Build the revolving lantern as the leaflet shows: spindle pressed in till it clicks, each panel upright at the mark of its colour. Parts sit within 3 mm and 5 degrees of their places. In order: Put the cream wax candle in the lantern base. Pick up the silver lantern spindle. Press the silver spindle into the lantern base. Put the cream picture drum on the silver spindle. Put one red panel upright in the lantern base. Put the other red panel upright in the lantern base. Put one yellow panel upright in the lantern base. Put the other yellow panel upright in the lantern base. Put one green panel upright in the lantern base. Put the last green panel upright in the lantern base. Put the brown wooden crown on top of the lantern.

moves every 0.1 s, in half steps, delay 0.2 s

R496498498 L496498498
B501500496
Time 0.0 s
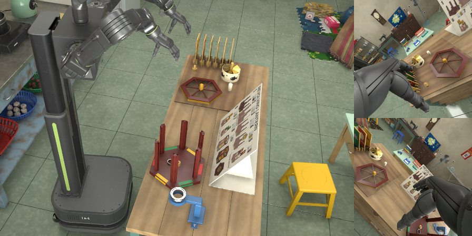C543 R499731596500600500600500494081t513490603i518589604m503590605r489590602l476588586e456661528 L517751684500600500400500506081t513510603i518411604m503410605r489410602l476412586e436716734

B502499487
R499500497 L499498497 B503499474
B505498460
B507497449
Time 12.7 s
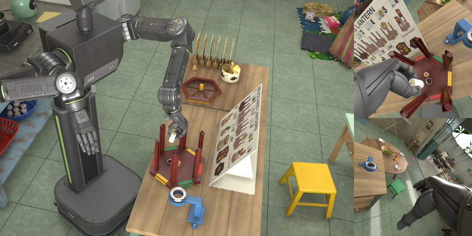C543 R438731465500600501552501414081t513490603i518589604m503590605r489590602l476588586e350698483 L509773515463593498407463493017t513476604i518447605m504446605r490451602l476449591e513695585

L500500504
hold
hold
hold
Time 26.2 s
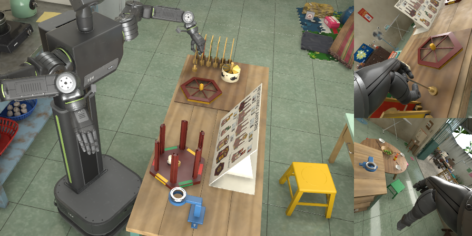C543 R438731465500600500552500414081t513490603i518589604m503590605r489590602l476588586e350698483 L544789696501600500428501569007t514474590i515447592m505463563r491466555l482468550e457734704

Lt500498500i500505500
Lt500498500i501505500
Lt500498500i501505500
Lt500497500
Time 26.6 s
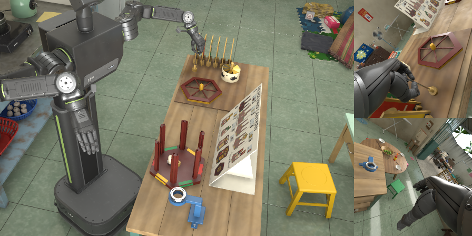C543 R438731465500600500552500414081t513490603i518589604m503590605r489590602l476588586e350698483 L544789696501600500428501569000t514469590i515453592m505463563r491466555l482468550e457734704

Lt500499499i500502499
Lt501497497i501503497m500500498r500500498l501499498
Lm500500497
L500486500t501495498i501504498r500500497
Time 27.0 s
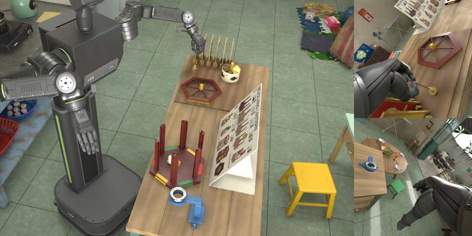C543 R438731465500600500552500414081t513490603i518589604m503590605r489590602l476588586e350698483 L544789696501600500428501569000t514469591i516456592m505463562r491466555l482468550e457734704

L499464497t500496499m500500497l500500498
L503442477r500500498
L508430443m500500497r500500498l500500498
L514430406
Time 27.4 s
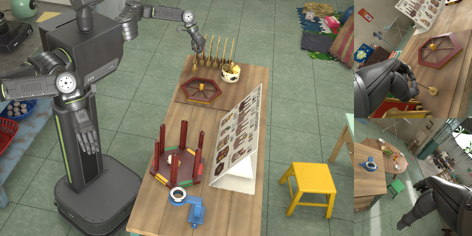C543 R438731466500600500552500414081t513490603i518589604m503590605r489590602l476588586e350698483 L544786695501600500428501569000t515468590i517456592m505463559r491466552l482467547e456732705

L518442381t501496498m500500497r500500498l501499498e519472503
L520454365e531478501
L520462361498500499500
L518464360m500499499r500499499l500499499
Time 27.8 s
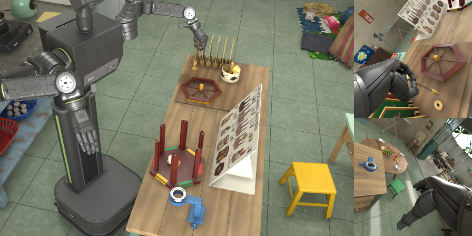C543 R438730465500600500552500414081t513490603i518589604m503590605r489590602l476588586e350698483 L547776681501600500428500569000t514468590i517456592m505463555r492466550l482466545e459727705

L515466361
L512464359
L510464358e574486485
L507464359496502498500
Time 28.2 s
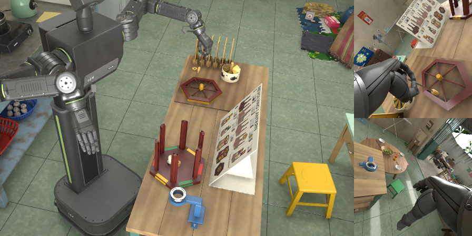C543 R438731465500600500552500414081t513490603i518589604m503590605r489590602l476588586e350698483 L550770658501600500428500569000t514468590i517456592m505462554r492465549l482465544e468723705

L505464360
L500464360
L496464359
L491464359
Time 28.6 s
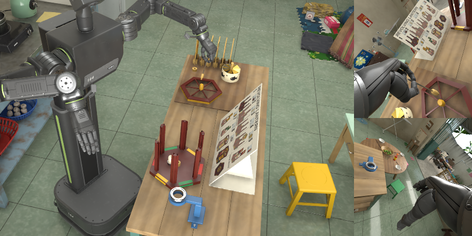C543 R438731465500600500552500414081t513490603i518589604m503590605r489590602l476588586e350698483 L552764634501600500428501569000t514468590i517456592m505462554r492465549l482465544e482721701

L487462359
L481462361
L476462362496500498500
L473464363
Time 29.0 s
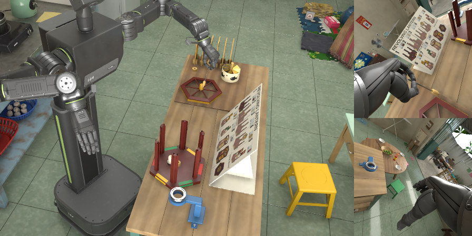C543 R438731465500600500552500414081t513490603i518589604m503590605r489590602l476588586e350698483 L551758611501600499428501570000t514468590i517456592m505462554r492465549l482465544e499718691

L469464363
L463462365e586478394
L459462365e580474384
L455462367t502496498i500504497r500499499e571470379
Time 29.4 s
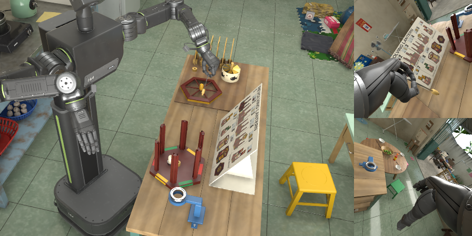C543 R438731465500600500552500414081t513490603i518589604m503590605r489590602l476588586e350698483 L548753591502600499428502569000t514468590i517456592m505462554r492465549l482465544e511716681

L453464368e562466372
L449464371e550460368
L444466371e537442368
L442468371496500498500e520422365
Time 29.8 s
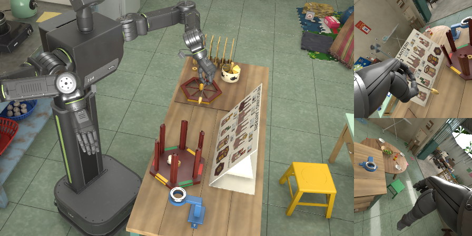C543 R438731465500600500552500414081t513490603i518589604m503590605r489590602l476588586e350698483 L541747566502600499428502569000t515468590i517456592m505462554r492465548l482465544e526710656

L439472372e504408366
L436480373e490412361
L435486375e484436360
L435498375e473446359
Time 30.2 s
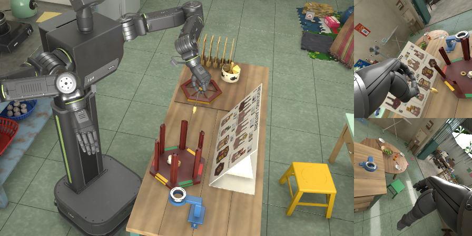C543 R438731465500600500552500414081t513490603i518589604m503590605r489590602l476588586e350698483 L533743547502600498428503569000t515468590i516456592m505462554r492464548l482465544e528701640

L434510377e466464360
L442538392
L455574419
L470608450
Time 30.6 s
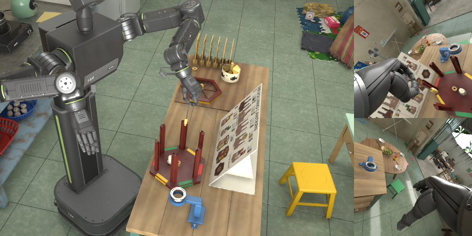C543 R438731465500600500552501414081t513490603i518589604m503590605r489590602l476588586e350698483 L522742523502600498428503569000t515468590i516456591m505462554r492464548l482465544e524690611

L484630478e503562452
L494630494498502499500
L498614504e510572481
L498588504e508560486
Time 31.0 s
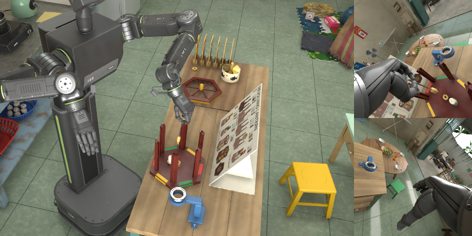C543 R438731465500600501552501414081t513490603i518589604m503590605r489590602l476588586e350698483 L517756514503600498428503569000t516468590i516456591m505462554r492464548l482465544e523696602

L500564504498500499500e507548495
L500544504e503530495
L500526504
L500516504
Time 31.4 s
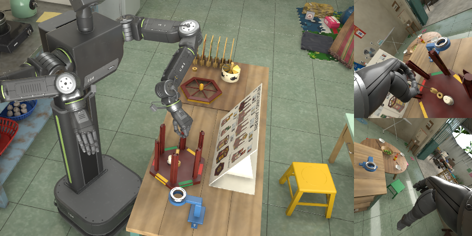C543 R438731465500600501552501414081t513490603i518589604m503590605r489590602l476588586e350698483 L517774514503600497428504570000t516468590i516456591m505462554r492464548l482465544e524707599

hold
hold
hold
hold
